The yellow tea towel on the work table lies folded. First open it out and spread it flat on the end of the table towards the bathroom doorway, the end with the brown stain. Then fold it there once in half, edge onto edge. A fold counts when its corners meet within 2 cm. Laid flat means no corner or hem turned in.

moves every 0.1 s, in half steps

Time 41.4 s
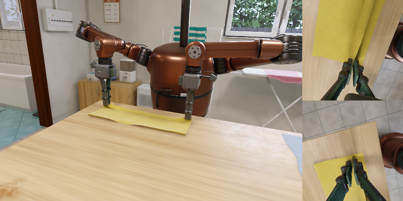C519 R447584480500600500534500594010e404504557 L542584445500600500534500594007e632513447

R504504514 L506504511
R506500515500500500518 L506500515500500500520
R507500519 L509498519
R509498523500500500514 L509498523500500500512
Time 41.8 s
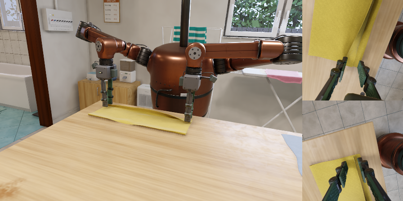C519 R448585483500600500534500594035e404505559 L543585447500600500534500594035e632513448

R510496529 L510496529
R513492535 L511494537
R515486538 L513486538
R515480538 L513480538
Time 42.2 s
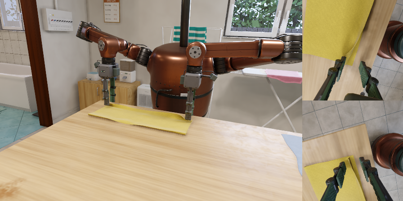C519 R450584487500600500534500594042e403505563 L544584452500600500534500594041e634512449

R510470529 L512470529
R506462515 L506462515e506474511
R497450494 L497450494
R493442479 L493442479
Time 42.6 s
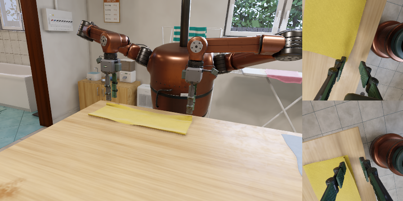C519 R451578491500600500534500594042e403503566 L546578456500600500534500594041e636509450

R490444469 L490444471
R490456471e508482487 L490456471
R493474481 L493474481
hold
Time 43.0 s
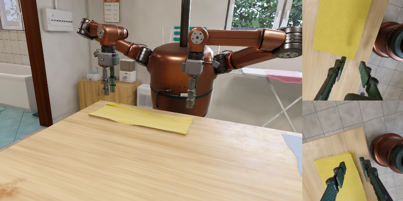C519 R450570486500600500534500594042e405501564 L544570451500600500534500594041e634506451

R498496498500500500500
L500498500
hold
hold
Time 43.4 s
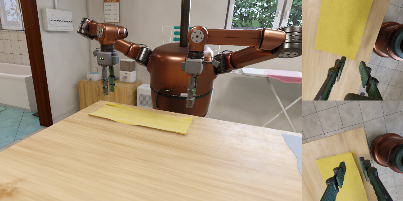C519 R449570486500600500534500594042e405500564 L544570451500600500534500594041e634506451

R500514498 L500514498
R500530498 L500530498
R499548496 L497548496
R499556496 L497556496
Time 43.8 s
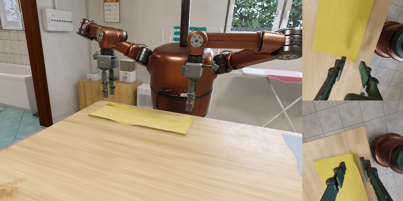C519 R449575485500600500534500594042e405502563 L544575450500600500534500594041e634508450

R500554498 L500554498
R500548502 L502548502e503516495
R503534508 L503534508
R506522513 L504522514
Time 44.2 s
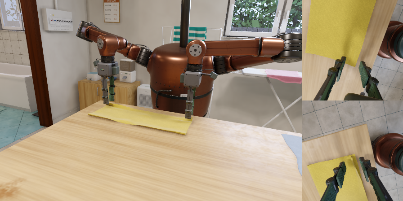C519 R449583486500600500534500594042e404504562 L544583451500600500534500594041e633511449

R507510519 L506510517
R507506521 L509506521
R510506525e498496516 L510506525
R510508525e498496516 L510510525
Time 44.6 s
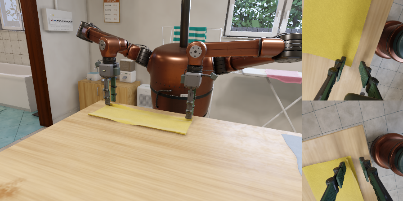C519 R451584489500600500534500594042e403505564 L545584454500600500534500594041e635511449

R510514525 L508514525
R509518523 L509518523
R506520515 L506518517
R503516510 L503516510
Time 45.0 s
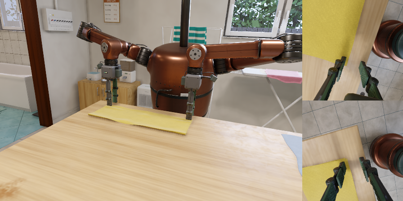C519 R452587493500600500534500594042e403505566 L547587458500600500534500594041e635512449

R503510506 L501510506
R504504501 L499506504
R504504501
hold
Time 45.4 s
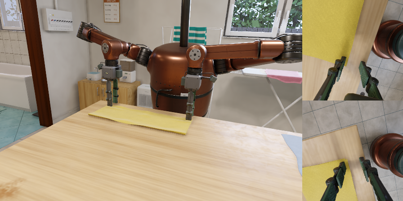C519 R452587493500600500535500594042e403505566 L546587458500600499534501594041e635512449

L498504502
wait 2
R502486502 L500488502
R502468502502500498506 L500468502502502500507
R502436502 L502438502
